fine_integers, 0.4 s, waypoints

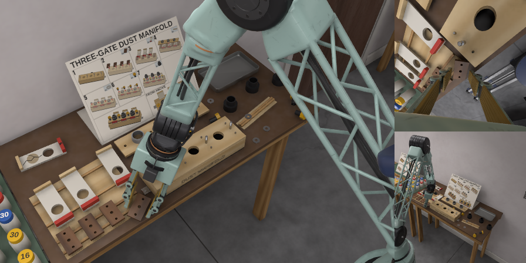R 651 318 41, 7 34 -94, -81 -53 -26, 57. Camera 69 573 1117, 50 -40 -77, -61 -79 1
65101,31814,4114,-24804,12877,1328,5723

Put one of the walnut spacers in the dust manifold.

65103,31789,4117,-24788,12877,1348,3421
